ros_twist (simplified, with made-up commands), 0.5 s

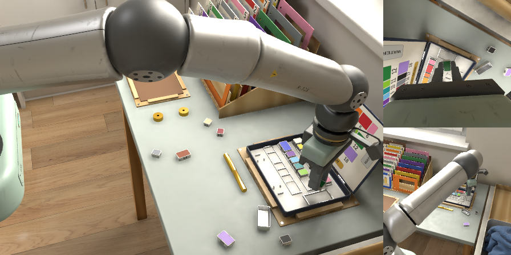R 680 -159 55, 0 0 -100, -87 -49 0, 18. Base. Camera 265 -644 726, 23 71 -67, 95 -30 0

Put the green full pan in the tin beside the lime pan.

twist: {linear: {x: 0.006, y: 0.051, z: -0.006}, angular: {x: 0.00, y: 0.01, z: -0.73}}
gripper: {position: 0.016}
cmd_vel: {linear: {x: 0.000, y: 0.000}, angular: {z: 0.000}}
